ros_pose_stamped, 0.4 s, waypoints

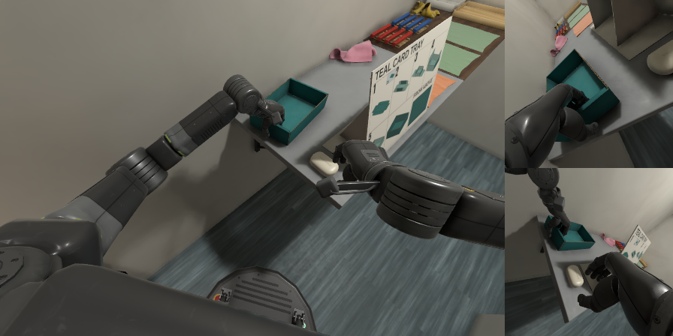R 400 -110 933, 25 4 -97, 95 17 26, 42, tips 15 18 124, 21 75 126, 4 75 126, -13 75 122, -28 77 110. L 591 82 831, 2 -1 -100, -85 53 -3, 27, tips 15 -26 124, 21 -67 126, 4 -68 125, -12 -68 121, -27 -70 109. Base. Head 14 52. Camera 99 18 1336, 54 15 -83, 24 -97 -2
right_pose: {position: {x: 0.4004, y: -0.1103, z: 0.9327}, orientation: {x: 0.638, y: 0.759, z: 0.099, w: 0.083}}
right_gripper: {position: 0.0418}
right_thumb: {thumb_x: 0.0150, thumb_y: 0.0184, thumb_z: 0.1245}
right_index: {index_x: 0.0213, index_y: 0.0754, index_z: 0.1257}
right_middle: {middle_x: 0.0037, middle_y: 0.0749, middle_z: 0.1257}
right_ring: {ring_x: -0.0129, ring_y: 0.0753, ring_z: 0.1219}
right_little: {little_x: -0.0275, little_y: 0.0774, little_z: 0.1096}
left_pose: {position: {x: 0.5910, y: 0.0816, z: 0.8307}, orientation: {x: -0.483, y: 0.875, z: -0.011, w: 0.006}}
left_gripper: {position: 0.0268}
left_thumb: {thumb_x: 0.0149, thumb_y: -0.0257, thumb_z: 0.1244}
left_index: {index_x: 0.0209, index_y: -0.0675, index_z: 0.1258}
left_middle: {middle_x: 0.0042, middle_y: -0.0676, middle_z: 0.1251}
left_ring: {ring_x: -0.0120, ring_y: -0.0681, ring_z: 0.1212}
left_little: {little_x: -0.0269, little_y: -0.0703, little_z: 0.1087}
base: {forward: 0.0000, left: 0.0000, turn_left: 0.000}
head: {pan: 0.245, tilt: 0.909}

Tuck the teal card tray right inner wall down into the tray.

right_pose: {position: {x: 0.4006, y: -0.1102, z: 0.9327}, orientation: {x: 0.638, y: 0.759, z: 0.099, w: 0.083}}
right_gripper: {position: 0.0414}
right_thumb: {thumb_x: 0.0152, thumb_y: 0.0187, thumb_z: 0.1248}
right_index: {index_x: 0.0213, index_y: 0.0755, index_z: 0.1257}
right_middle: {middle_x: 0.0036, middle_y: 0.0750, middle_z: 0.1256}
right_ring: {ring_x: -0.0129, ring_y: 0.0754, ring_z: 0.1218}
right_little: {little_x: -0.0276, little_y: 0.0776, little_z: 0.1095}
left_pose: {position: {x: 0.5824, y: 0.0899, z: 0.8886}, orientation: {x: -0.530, y: 0.848, z: 0.000, w: 0.002}}
left_gripper: {position: 0.0266}
left_thumb: {thumb_x: 0.0152, thumb_y: -0.0256, thumb_z: 0.1236}
left_index: {index_x: 0.0210, index_y: -0.0674, index_z: 0.1258}
left_ring: {ring_x: -0.0120, ring_y: -0.0683, ring_z: 0.1212}
left_little: {little_x: -0.0271, little_y: -0.0697, little_z: 0.1087}
